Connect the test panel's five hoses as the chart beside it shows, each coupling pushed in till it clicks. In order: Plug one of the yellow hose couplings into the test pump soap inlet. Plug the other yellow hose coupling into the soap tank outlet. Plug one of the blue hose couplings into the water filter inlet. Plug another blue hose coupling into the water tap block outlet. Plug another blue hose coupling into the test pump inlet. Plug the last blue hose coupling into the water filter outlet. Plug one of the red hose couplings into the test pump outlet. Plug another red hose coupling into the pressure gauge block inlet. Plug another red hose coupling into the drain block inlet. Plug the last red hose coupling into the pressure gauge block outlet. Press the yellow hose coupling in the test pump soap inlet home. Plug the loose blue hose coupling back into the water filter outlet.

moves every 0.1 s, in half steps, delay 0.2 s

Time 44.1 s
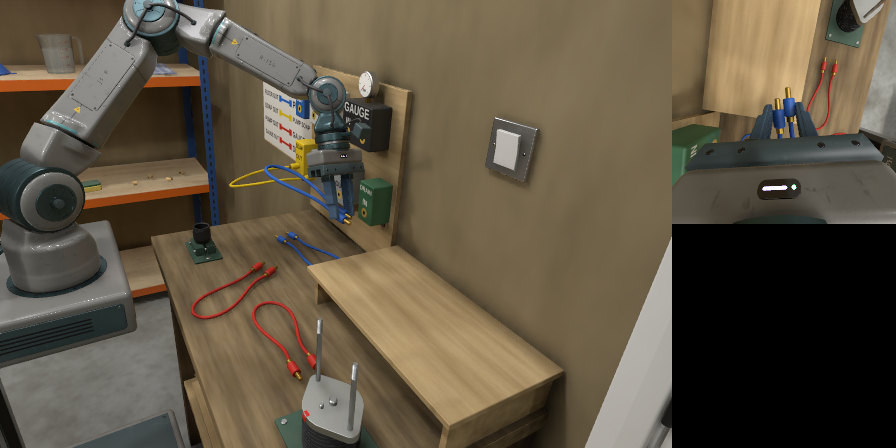C525 R505590454517592466430487430031e414507484

R457468588511460505500
R455470587510458502500
R455470587508458501500
R454468589509460499500
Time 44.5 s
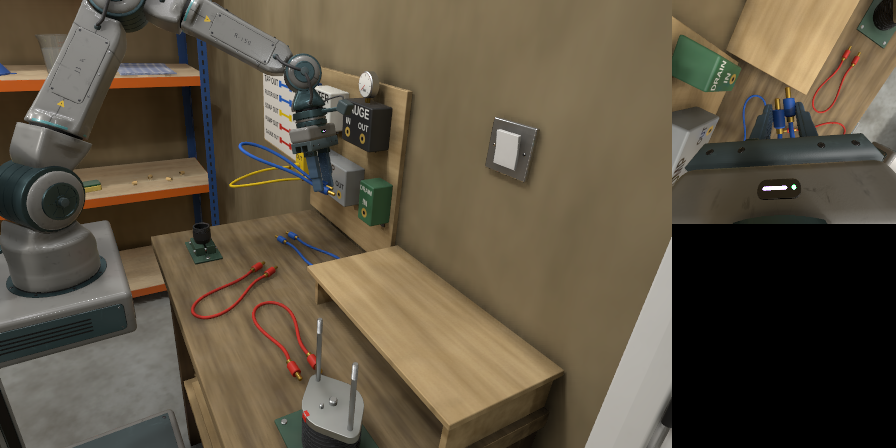C525 R495583474523595479456491411031e401497478

R456468590508460497500
R456468590508458497500e463482476
R454468589506458496500
R454468589505458493500
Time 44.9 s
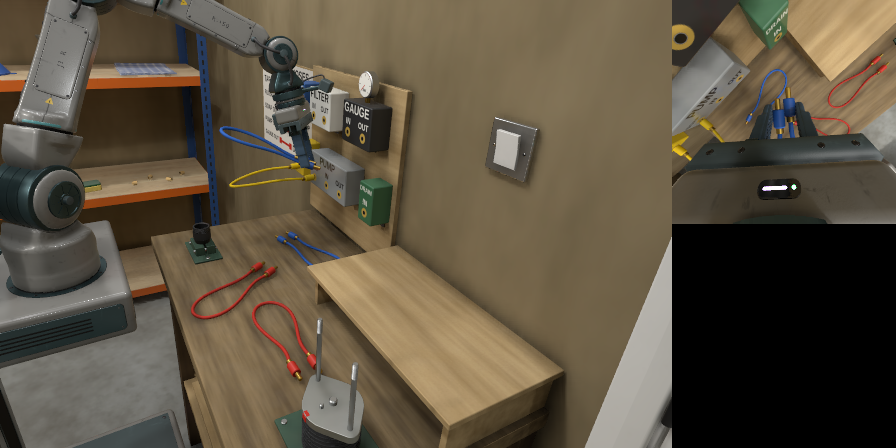C525 R485576494529596493486497401031e391491471

R457466588506458492500
R457466588506460490500
R457468588505460489500
R457468588505460489500
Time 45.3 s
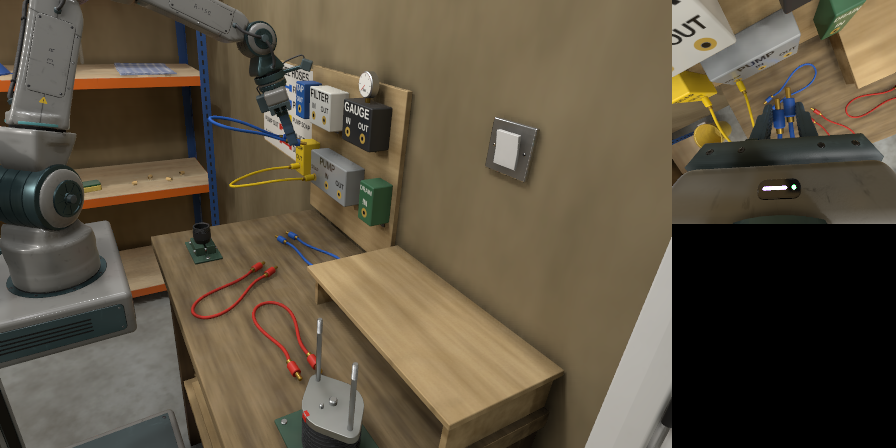C525 R476569513534594507517501402031e384488466

R464470585503464488500
R491478568502474490500
R520488550502486494500
R535496534
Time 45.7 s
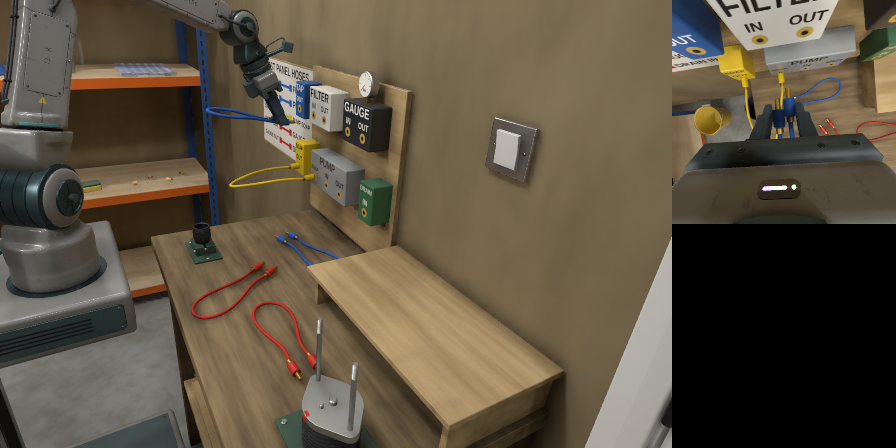C525 R468563532539590519544500410031e381487464

R534500523
R520500510
hold
hold
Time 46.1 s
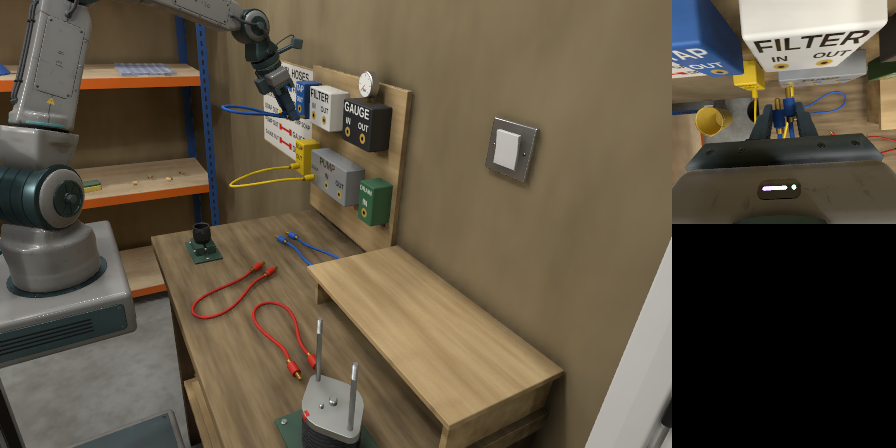C525 R475562539539590521547500412031e385490471

hold
hold
hold
hold
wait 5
